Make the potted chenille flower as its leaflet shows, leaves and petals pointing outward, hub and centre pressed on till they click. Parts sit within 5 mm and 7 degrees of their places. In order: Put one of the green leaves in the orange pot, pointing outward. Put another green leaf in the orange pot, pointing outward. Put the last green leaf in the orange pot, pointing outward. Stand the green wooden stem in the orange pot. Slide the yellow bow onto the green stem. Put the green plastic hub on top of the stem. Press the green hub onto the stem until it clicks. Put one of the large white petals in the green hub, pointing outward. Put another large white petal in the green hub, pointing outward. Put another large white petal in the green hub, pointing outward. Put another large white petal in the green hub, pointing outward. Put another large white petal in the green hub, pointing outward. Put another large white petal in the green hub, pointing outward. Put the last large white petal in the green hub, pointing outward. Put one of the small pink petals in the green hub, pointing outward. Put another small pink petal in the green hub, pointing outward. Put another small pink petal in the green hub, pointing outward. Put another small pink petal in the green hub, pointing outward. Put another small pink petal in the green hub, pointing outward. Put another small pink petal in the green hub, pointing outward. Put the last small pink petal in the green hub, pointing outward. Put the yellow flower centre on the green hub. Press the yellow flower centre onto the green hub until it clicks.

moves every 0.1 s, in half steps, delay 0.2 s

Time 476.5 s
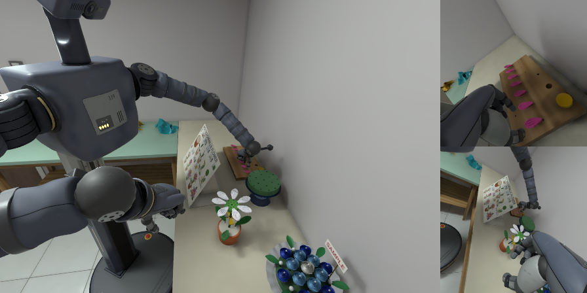C532 R471599324500600501539500592017t515524624i516569625m506543574r490540566l479539560e393554267 L548673480504600507522506403021t515479625i515428626m507457574r491460566l478461559e494583486

L502550502t500496499m500499500r499500500l501500500
L500546502m500500499r500500499l500500499
L500536504t500499500i500501500m500500499r500499498l500500498
L500526504m500500498
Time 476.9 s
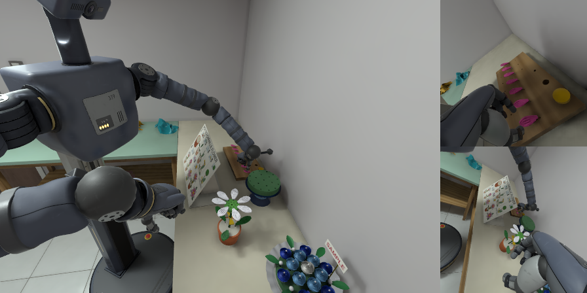C532 R472599324500600501539500592017t515524624i516569625m506543574r490540566l479539560e393554267 L549680481502600507520507402015t515474624i515432625m507456573r490460565l479461559e494588481

L500514502i500501500m500500498
Lt500502501i500499501m499500502r500500502l500500502
L500500500l500500502
hold
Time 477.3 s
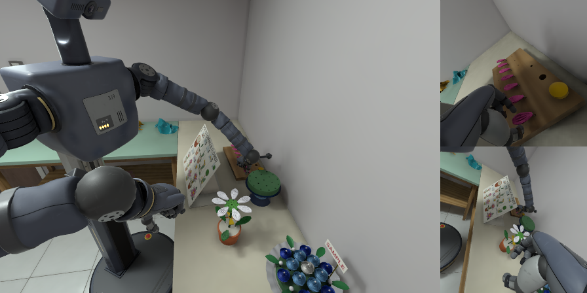C532 R472599324500600501539500592017t515524624i516569625m506543574r490540566l479539560e393554267 L549686481503600507520507402014t515473624i515433625m507456571r490459563l479461557e493592477

Lt500495500i500505500m500500501l500500501
Lt500493500i500506500
Lt500493500i500507500
Lt500494500i500507500
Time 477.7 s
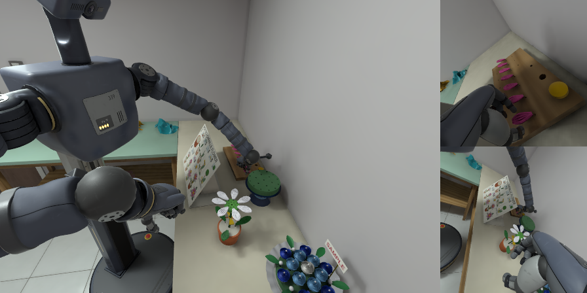C532 R472599324500600501539500592017t515524624i516569625m506543574r490540566l479539560e393554267 L549686481503600507520507402015t515475625i515432626m506457574r490459566l479461559e493592477

Lt500494500i501507500
Lt500497499i501504499
Lt500496498i501504498m500500498r500500499l501500499
Lt500497498r500500498l501500498
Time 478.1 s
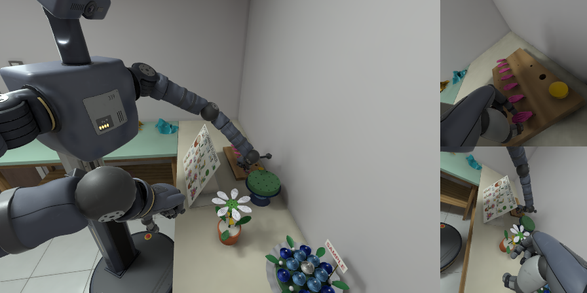C532 R471599324500600501539500592017t515524624i516569625m506543574r490540566l479539560e393554267 L549686481503600508520507402006t515468625i515438627m506457574r490459566l478461560e493592477

Lm500500497
Li500503499r500500498l500500498
hold
L500498500
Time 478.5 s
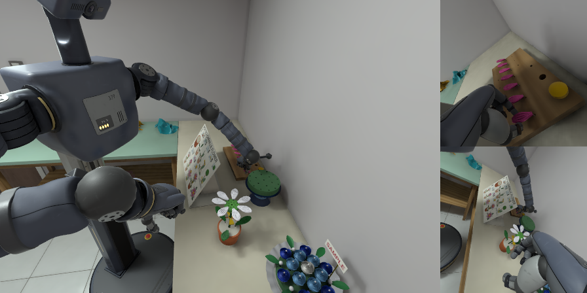C532 R472599324500600501539500592017t515524624i516569625m506543574r490540566l479539560e393554267 L549686481503600507520507402005t515468624i516439625m506456572r490459564l479461558e493592477

L500490500e505488506
L500482500
L500478500
L500476498
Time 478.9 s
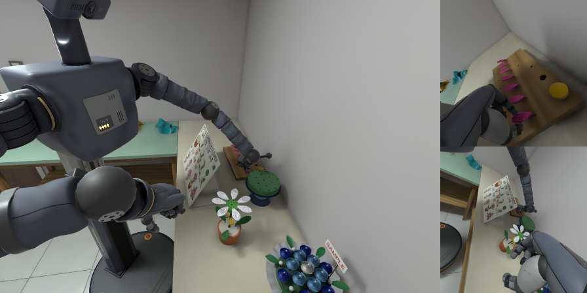C532 R472599324500600501539500592017t515524624i516569625m506543574r490540566l479539560e393554267 L549685481503600508520507402005t515468624i516439625m506456571r490459563l479461557e494591477

L497468494496504504500
L494456484495508509500
L491434475495512511500
L486416465493518513500
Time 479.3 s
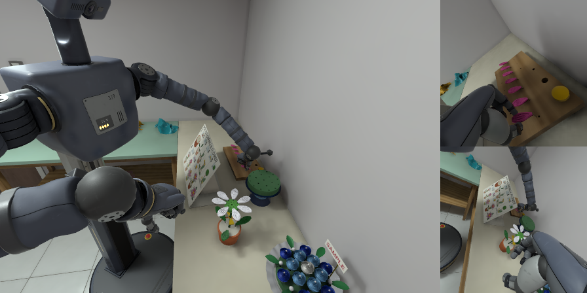C532 R472599324500600501539500592017t515524624i516569625m506543574r490540566l479539560e393554267 L549680481501600507519506402005t515468624i516439625m506456571r490459563l479461557e494587481

L484408459493526513500e502444542
L481406454495534513500
L479412448499542510500
L478418444500550504500
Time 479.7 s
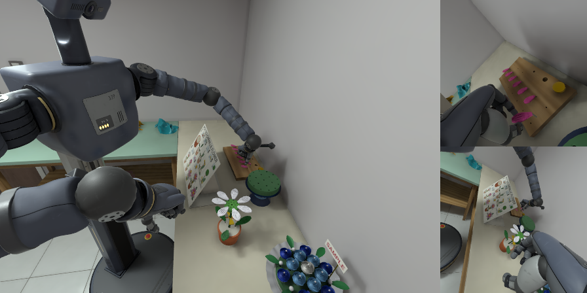C532 R472599324500600501539500592017t515524624i516569625m506543574r490540566l479539560e393554267 L546663473494600502504503400005t515468624i516439625m506456571r490459563l479461557e495577490

L476430442500556498500
L472442439502558496500
L469450431500558496500
L470454421498556496500e504478502
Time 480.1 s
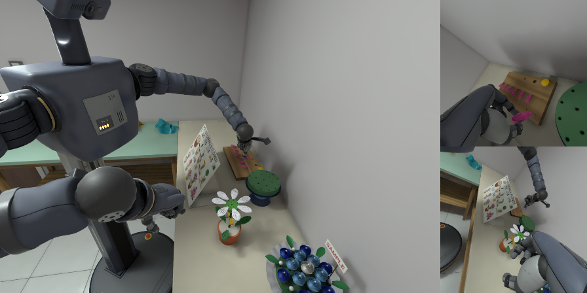C532 R472599324500600501539499592017t515524624i516569625m506543574r490540566l479539560e393554267 L540643460493600506463503407005t515468624i516439625m506456571r490459563l479461557e494569496

L469460413498552498500e511484489
L468466407496548500500e517488474
L468470403496544502500
L468472401498540502500t501497500m500500499
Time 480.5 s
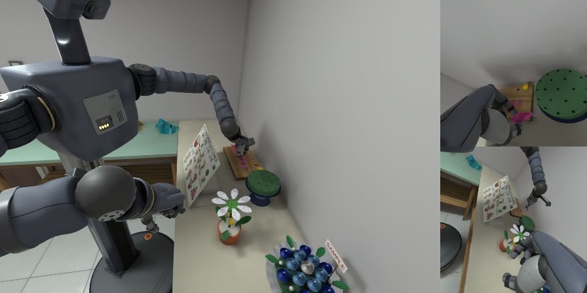C532 R471599324500600500539500592017t515524624i516569625m506543574r490540566l479539560e393554267 L534634442498600507429503430005t515468624i516439625m506456571r490459563l479461557e494565496

L465476399500540500500
L465478399500540498500e528498437
L465482399499538494500e527496431
L465484399501536492500
